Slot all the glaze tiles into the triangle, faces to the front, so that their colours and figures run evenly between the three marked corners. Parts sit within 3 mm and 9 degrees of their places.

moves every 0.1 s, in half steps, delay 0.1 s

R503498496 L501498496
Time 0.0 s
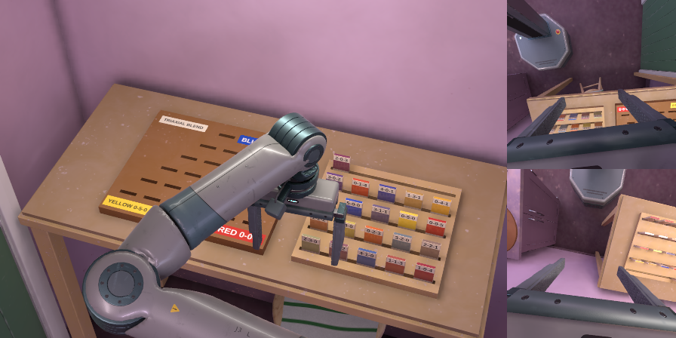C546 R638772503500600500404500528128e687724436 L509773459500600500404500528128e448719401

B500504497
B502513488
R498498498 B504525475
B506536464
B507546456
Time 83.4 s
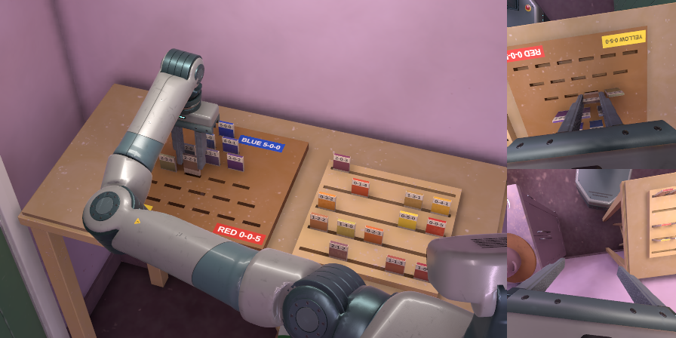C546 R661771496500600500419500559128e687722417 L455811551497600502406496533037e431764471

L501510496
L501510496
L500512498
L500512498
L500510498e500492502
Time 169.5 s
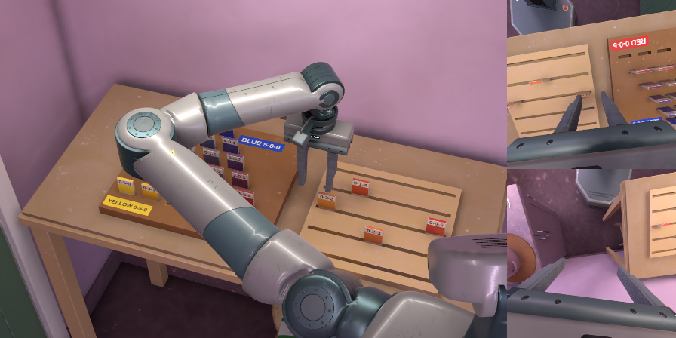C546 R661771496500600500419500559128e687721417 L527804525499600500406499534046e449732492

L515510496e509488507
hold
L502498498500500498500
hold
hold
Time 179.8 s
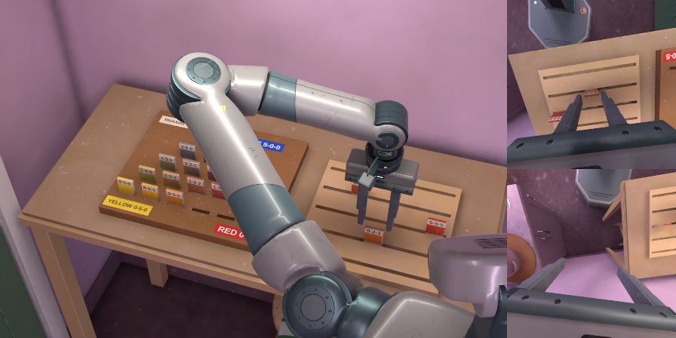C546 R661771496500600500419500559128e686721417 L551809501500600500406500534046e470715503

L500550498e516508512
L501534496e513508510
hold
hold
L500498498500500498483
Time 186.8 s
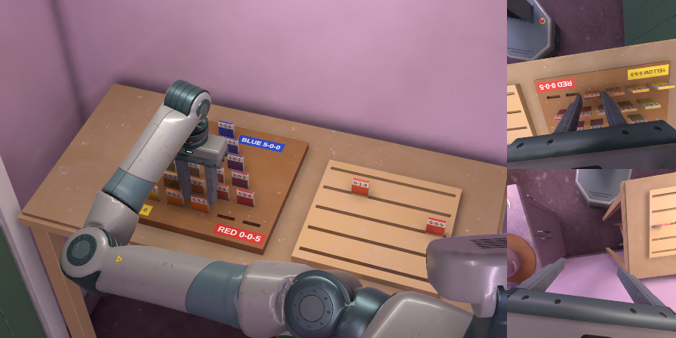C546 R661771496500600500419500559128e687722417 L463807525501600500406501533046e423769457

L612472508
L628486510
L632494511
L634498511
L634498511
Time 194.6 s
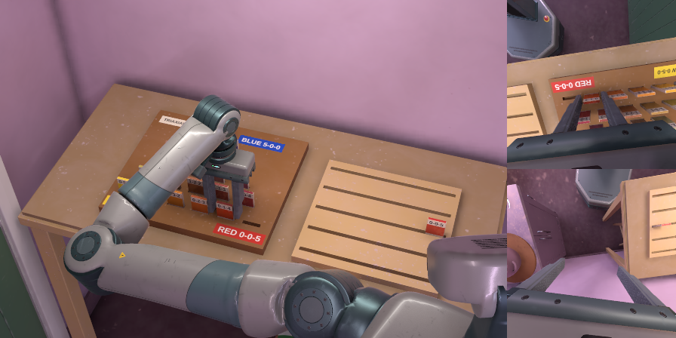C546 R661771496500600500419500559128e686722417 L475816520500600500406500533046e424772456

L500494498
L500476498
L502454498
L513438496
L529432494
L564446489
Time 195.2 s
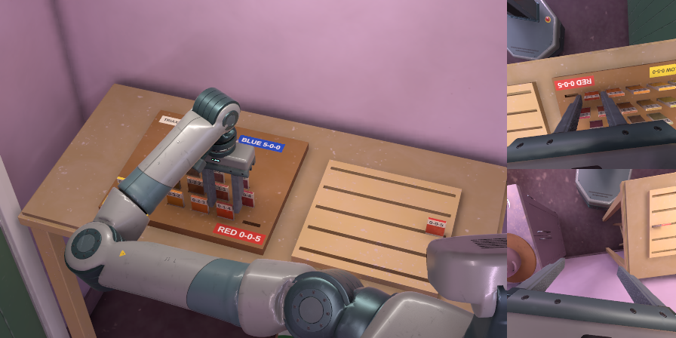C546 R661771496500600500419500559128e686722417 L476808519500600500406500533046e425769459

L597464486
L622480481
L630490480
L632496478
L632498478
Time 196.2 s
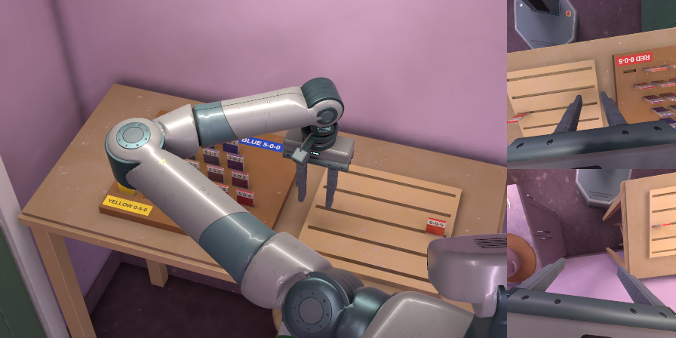C546 R661771496500600500419500559128e686721417 L528802513499600500406499533046e449730492

L634498479
L634498479
L634498479
L634498481e650418540
L632500480e651428532
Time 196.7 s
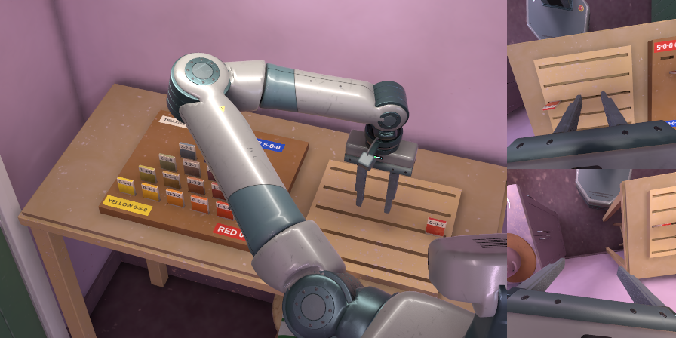C546 R661771496500600500419500559128e686721417 L560802508499600500406499533046e479711505

L628502482e644444525
L616506482e628474522
L587514486e599490516
L556520492e563504513
L527516496
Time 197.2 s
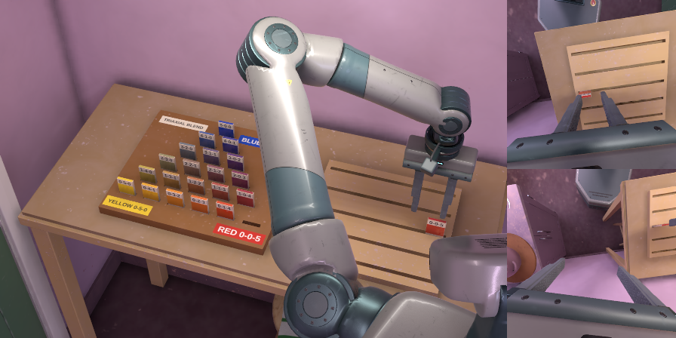C546 R661771496500600500419500559128e686721417 L581804505499600500406499533046e504703509

hold
hold
L503498496
hold
L501500496
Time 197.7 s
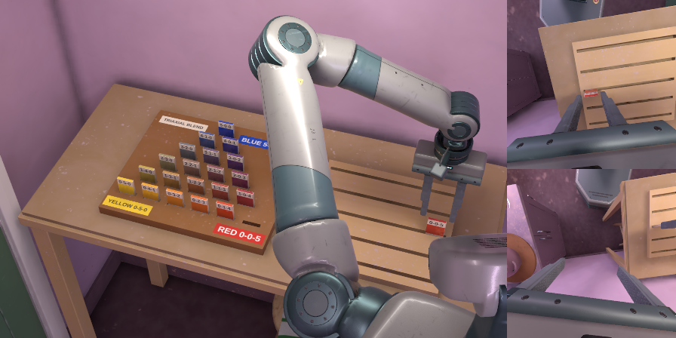C546 R661771496500600500419500559128e686721417 L583806505500600500406500533046e506704510

L500518498
L500538498
L500552498
L500550498
L501534496
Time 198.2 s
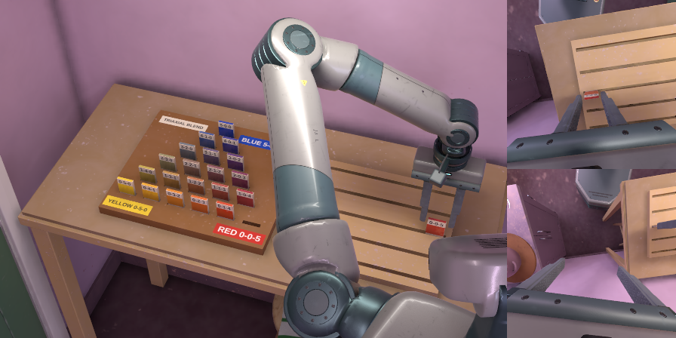C546 R661771496500600500419500559128e686721417 L583812505500600500406500533046e508707511

L501516496
hold
L501498496500500500483
hold
L500498498
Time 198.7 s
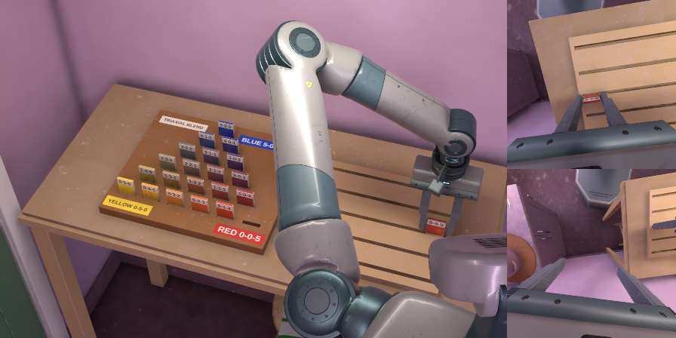C546 R661771496500600500419500559128e686721417 L584816505500600500406500534037e509708512

hold
L500496498500500500491
L500478498
L498452498
L494422497e474472486
L484404498e460466480
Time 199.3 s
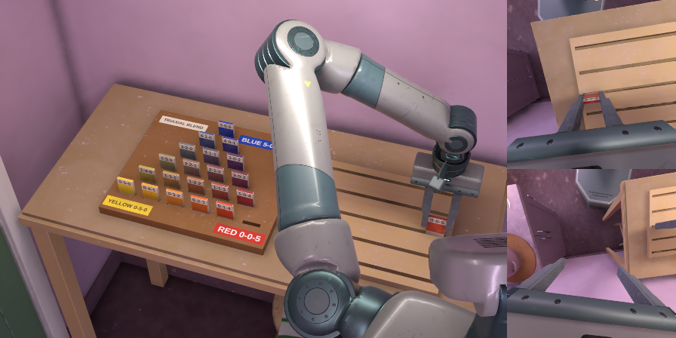C546 R661771496500600500419500559128e686721417 L583811505500600500406500533037e506705510

L453412501e432476478
L419432505e402492476
L390460507
L375482511
L371494510
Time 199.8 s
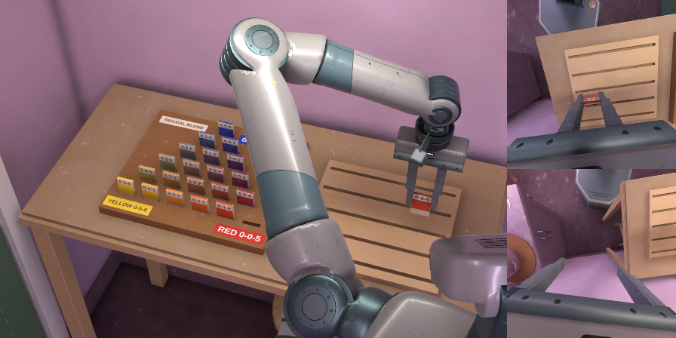C546 R661771496500600500419500559128e686721417 L565796507501600500406501534037e483704504

L369498510e366562463
L369498510
L367498511502500502500
L367500509
L367500509
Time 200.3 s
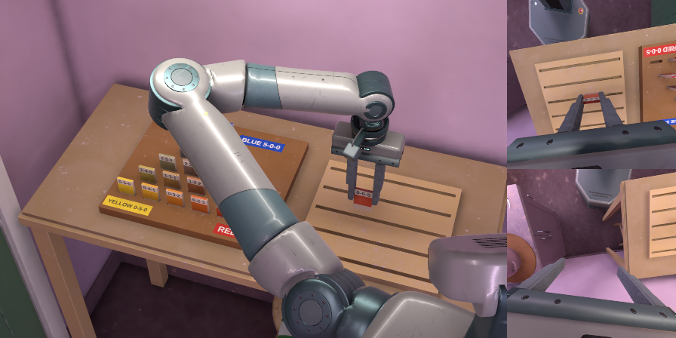C546 R661771496500600500419500559128e687721417 L539796510501600500406501534037e452721493

L367500509
L367498511
L367500511
L367502509e454644437
L371510510e463626434
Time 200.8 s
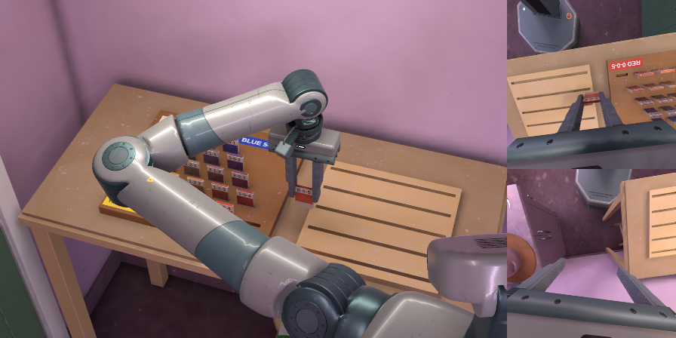C546 R661771496500600500419500559128e687722417 L510796513502600500406502534037e434755477

L378524509e465590430
L406544507e469552437
L437560503e469518445
L467560501e481506465
L486548500e487500478
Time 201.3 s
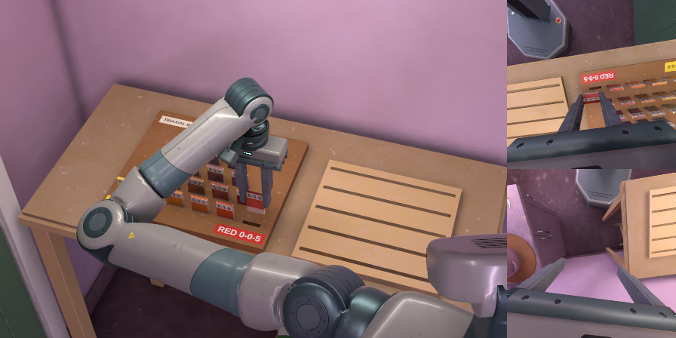C546 R661771496500600500419500559128e687722417 L489805514501600500406501534037e427768464

L496526499e495502491
hold
L500500498
hold
hold
L501500496
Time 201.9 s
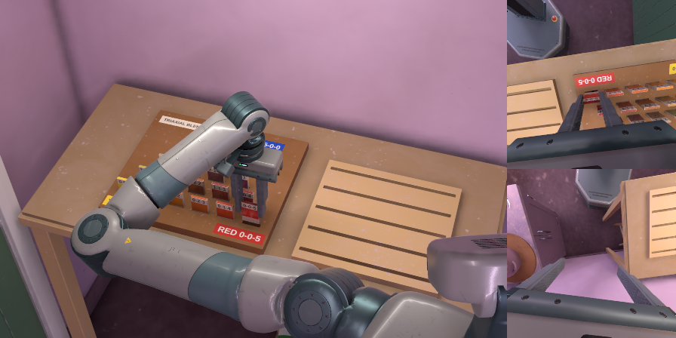C546 R661771496500600500419500559128e686722417 L488810515500600500406500534037e426768462

L501504496
L501508496
L501510496
L500510498
L500512498
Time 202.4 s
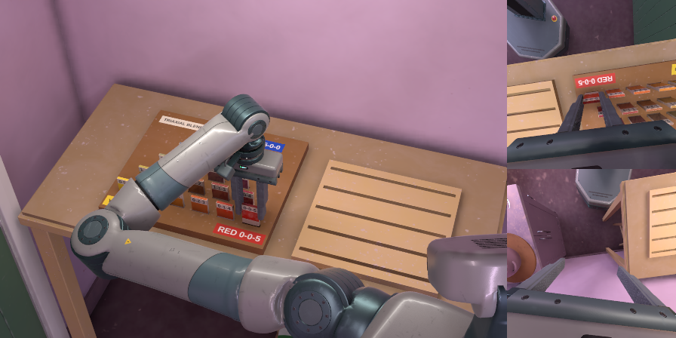C546 R661771496500600500419500559128e686722417 L488812515500600500406500534037e426769462

L500512498
L501512496
L501510496
L500510498
hold
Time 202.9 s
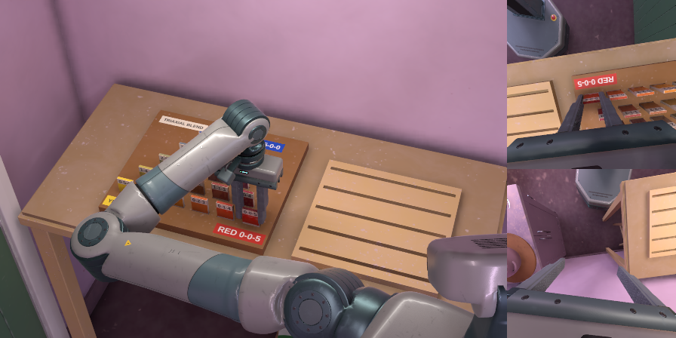C546 R661771496500600500419500559128e686722417 L488815515500600500406500534037e426770461

hold
L500500498500500500510
L500500498500500500509
hold
hold
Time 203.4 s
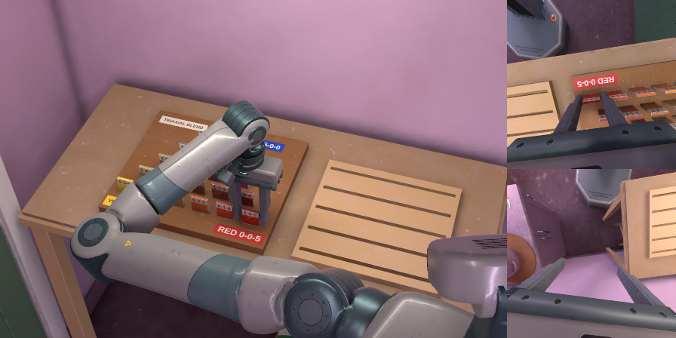C546 R661771496500600500419500559128e686722417 L488816515500600500406500534046e426770461

L501496496
L501482496
L501462496
L499430496
L497400490e505462523
L493396479e500458516
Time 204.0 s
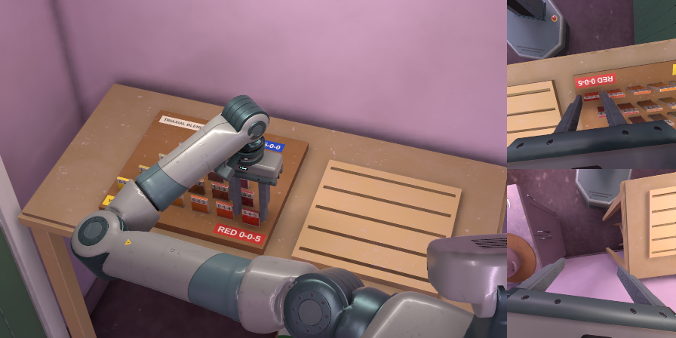C546 R661771496500600500419500559128e686722417 L488805514500600500406500534046e426768463

L489408464e493460503
L486426456e487460490
L483436449e483452479
L482442443e475450466
L482452443e477458464
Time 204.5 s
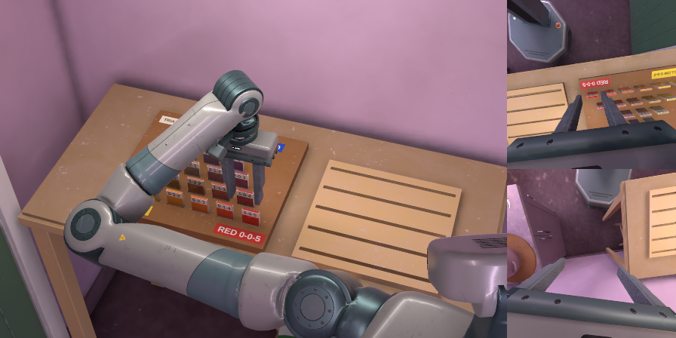C546 R661771496500600500419500559128e687721417 L485789505500600500406500534046e423758460

L488468460500500500500e484474473
L495484479e493484489
Le496492497
L501498496
hold
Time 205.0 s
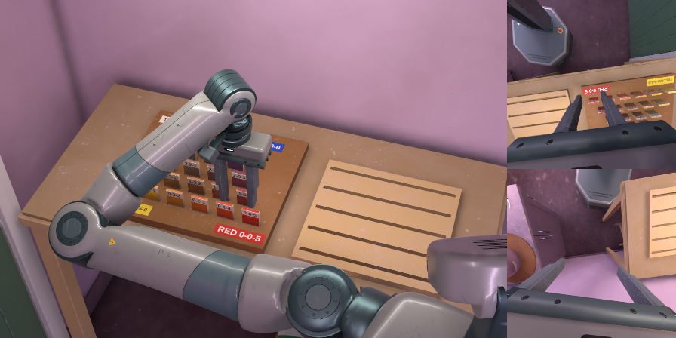C546 R661771496500600500419500559128e686722417 L483785500500600500406500534046e421755456

hold
hold
hold
hold
hold
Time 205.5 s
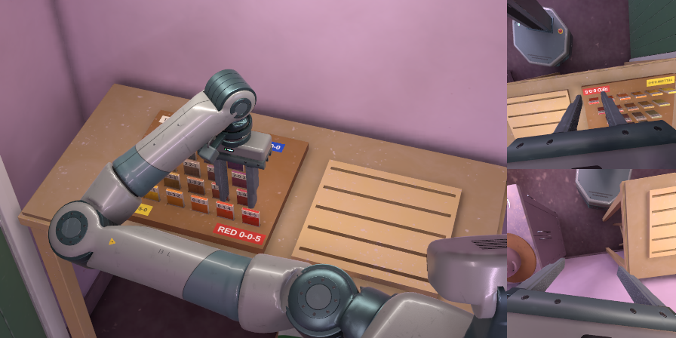C546 R661771496500600500419500559128e686722417 L483785500500600500406500534046e421755456

hold
hold
hold
hold
hold
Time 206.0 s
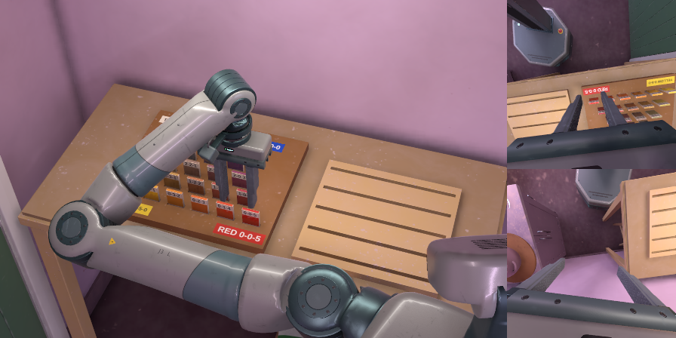C546 R661771496500600500419500559128e686722417 L483785500500600500406500534046e421755456

done
